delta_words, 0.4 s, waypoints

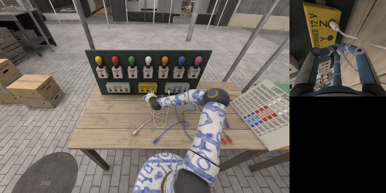R 30 667 662, -18 52 84, -31 78 -55, 11, tips 0 -10 145, 14 6 146, -14 6 146. Base. Head 0 46. Camera 774, 0 72 70, 100 0 0

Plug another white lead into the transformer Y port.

R left 1 up 1 away 27 tipnear 1 cw 1 close 11t500503499i489497495m511496495 B500500500
